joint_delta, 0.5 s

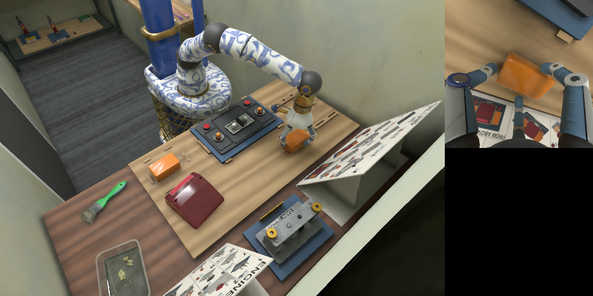R joints 13 47 37 68 -28 73 -62, 624 75 825, 0 0 -100, 8 100 0, 82, tips 0 -49 147, 42 24 147, -42 24 147. Torso joints 369. Base. Camera 961 -518 1574, -49 37 -79, 63 78 -2

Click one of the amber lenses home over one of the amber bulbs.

R501508498511496483500501t500500500i500500500m500500500 B500500500
